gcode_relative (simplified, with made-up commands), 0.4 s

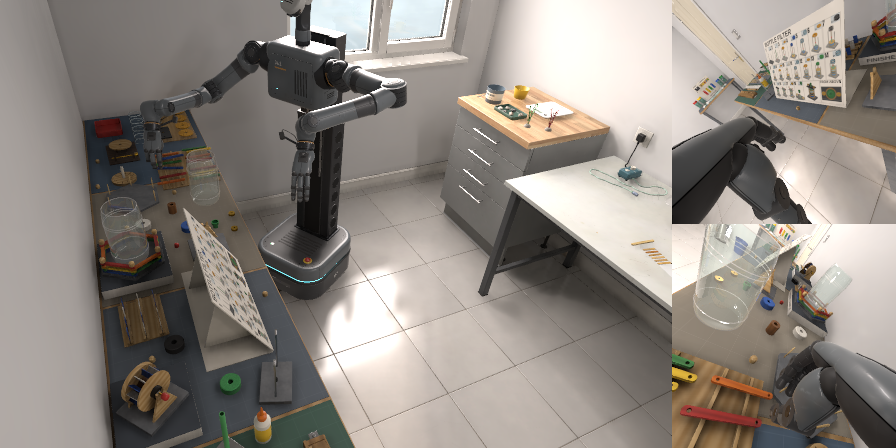R 611 -325 95, 0 -1 -100, 77 64 0, 19, tips 17 29 123, 25 65 124, 6 65 124, -13 40 66. L 545 341 203, -1 1 -100, -87 -50 0, 96, tips 17 13 122, 29 -106 123, 6 -107 125, -18 -107 121. Base. Camera 1714 1177 1143, -69 -40 -61, -53 84 6

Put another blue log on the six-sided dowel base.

T1 G91 G1 X-66.5 Y-31.9 Z-7.4 A0.0 B0.0 C0.0 S20.5
T1 M100 (ring) 0.0 -1.0 0.8
